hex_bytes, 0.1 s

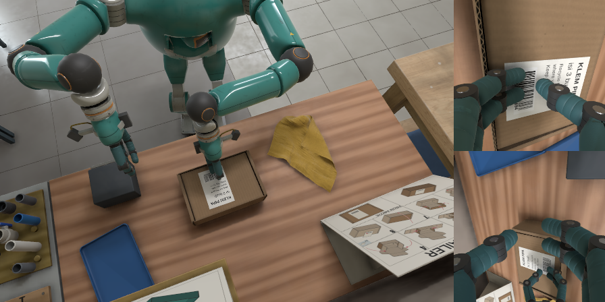R -225 623 203, 17 87 -47, -29 50 81, 24, tips 0 -21 145, 12 20 146, -12 20 146. L -20 766 230, 13 91 -39, 30 -41 -86, 10, tips 0 15 145, 12 -12 146, -12 -12 146. Base. Camera 1646, 1 93 36, 100 -1 0

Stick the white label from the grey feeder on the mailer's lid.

800800800800800800CE48008008008008008008008008008027FE808800800800E5D8008008008007F37FA800800800800800800
